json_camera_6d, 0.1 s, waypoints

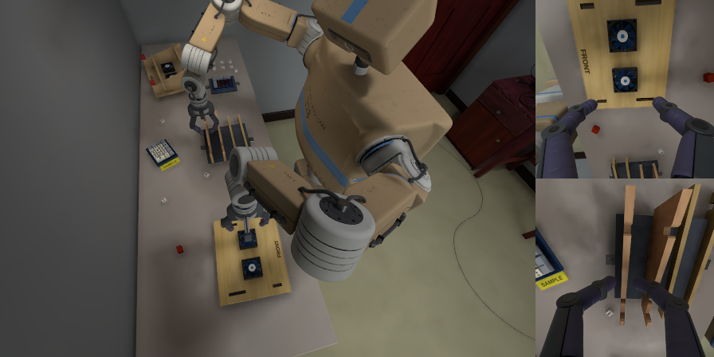R -244 -190 972, -4 53 85, 97 -20 17, 21, tips 0 -20 146, 0 18 146. L -62 137 712, -4 52 85, -98 13 -13, 74, tips 0 46 146, 0 -45 147. Base. Camera 841, 4 -52 -85
{"right": {"position": [-0.244, -0.190, 0.972], "rotation": [-0.258, -0.826, 0.500, 0.965, -0.200, 0.168], "gripper": 0.021, "thumb": [0.000, -0.020, 0.146], "index": [0.000, 0.018, 0.146]}, "left": {"position": [-0.062, 0.137, 0.712], "rotation": [0.176, 0.844, -0.506, -0.984, 0.129, -0.126], "gripper": 0.074, "thumb": [0.000, 0.046, 0.146], "index": [0.000, -0.045, 0.147]}, "base": [0.000, 0.000, 0.000]}

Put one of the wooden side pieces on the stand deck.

{"right": {"position": [-0.245, -0.180, 0.988], "rotation": [-0.246, -0.829, 0.502, 0.968, -0.187, 0.166], "gripper": 0.021, "thumb": [0.000, -0.020, 0.146], "index": [0.000, 0.018, 0.147]}, "left": {"position": [-0.062, 0.137, 0.712], "rotation": [0.169, 0.843, -0.511, -0.985, 0.124, -0.122], "gripper": 0.076, "thumb": [0.000, 0.046, 0.146], "index": [0.000, -0.046, 0.147]}, "base": [0.000, 0.000, 0.000]}
